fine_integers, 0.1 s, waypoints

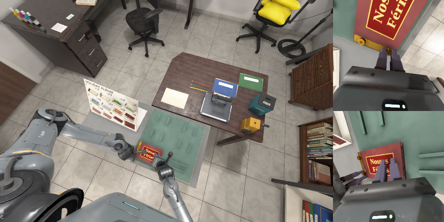R 212 94 53, 32 44 -84, -1 -88 -47, 13. L 172 241 49, 0 0 -100, -97 -22 0, 15. Base. Camera 212 20 978, 34 13 -93, 35 -94 0
21196,9371,5307,-26236,1199,-4233,1340,17218,24117,4911,-24559,19551,-20,1493,0,0,0

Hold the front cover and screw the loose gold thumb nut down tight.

21123,9274,5024,-26334,1177,-4215,1377,17251,23949,4979,-21799,22590,-25,0,28,-1,4
